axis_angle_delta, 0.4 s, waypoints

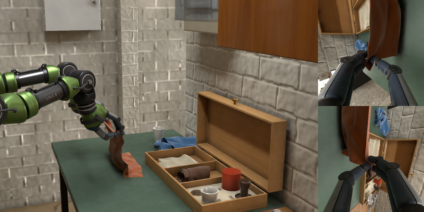R 457 -22 175, 77 24 -60, 57 18 80, 0, tips 0 -5 145, 12 1 147, -12 2 147. L 462 208 164, 77 -23 -60, -57 18 -80, 0, tips 0 2 145, 12 -3 146, -12 -5 148. Base. Camera 101 -1365 586, 34 91 -23, 94 -35 0

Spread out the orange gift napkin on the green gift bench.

right position: -3.5 0.0 -3.8; rotation: -0.22 0.80 0.56 3.8; thumb: 0.0 2.3 -1.4; index: 0.0 -1.9 -1.1; middle: 0.0 -2.0 -1.2
left position: -3.3 0.0 -3.7; rotation: 0.30 0.84 -0.45 3.7; thumb: 0.0 -2.4 -1.5; index: 0.0 1.7 -0.9; middle: 0.0 2.3 -1.3
base: 0.0 0.0 0.0
